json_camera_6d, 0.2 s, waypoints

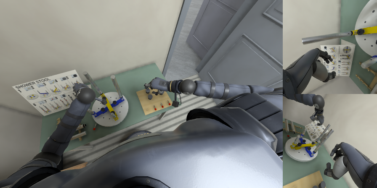R 54 -18 596, -37 29 88, -84 -51 -19, 14, tips 17 26 106, 17 67 107, 6 44 74, -10 40 66, -22 39 59. L -392 12 590, -76 43 49, 8 81 -58, 37, tips 15 -21 124, 24 -72 126, 6 -73 125, -10 -40 66, -22 -39 60. Base. Head -20 62. Camera 821, 0 -47 -88
{"right": {"position": [0.054, -0.018, 0.596], "rotation": [-0.393, 0.811, -0.432, -0.840, -0.508, -0.189], "gripper": 0.014, "thumb": [0.017, 0.026, 0.106], "index": [0.017, 0.067, 0.107], "middle": [0.006, 0.044, 0.074], "ring": [-0.010, 0.040, 0.066], "little": [-0.022, 0.039, 0.059]}, "left": {"position": [-0.392, 0.012, 0.590], "rotation": [0.648, 0.403, 0.647, 0.080, 0.808, -0.584], "gripper": 0.037, "thumb": [0.015, -0.021, 0.124], "index": [0.024, -0.072, 0.126], "middle": [0.006, -0.073, 0.125], "ring": [-0.010, -0.040, 0.066], "little": [-0.022, -0.039, 0.060]}, "base": [0.000, 0.000, 0.000], "head": [-0.348, 1.082]}

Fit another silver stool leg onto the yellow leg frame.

{"right": {"position": [0.053, -0.018, 0.596], "rotation": [-0.393, 0.812, -0.432, -0.840, -0.508, -0.189], "gripper": 0.014, "thumb": [0.017, 0.026, 0.106], "index": [0.016, 0.067, 0.108], "middle": [0.006, 0.044, 0.074], "ring": [-0.010, 0.040, 0.066], "little": [-0.021, 0.039, 0.058]}, "left": {"position": [-0.420, 0.042, 0.612], "rotation": [0.758, 0.301, 0.579, 0.135, 0.796, -0.590], "gripper": 0.036, "thumb": [0.015, -0.021, 0.124], "index": [0.024, -0.072, 0.125], "middle": [0.006, -0.072, 0.125], "ring": [-0.010, -0.040, 0.066], "little": [-0.021, -0.039, 0.059]}, "base": [0.000, 0.000, 0.000], "head": [-0.345, 1.081]}
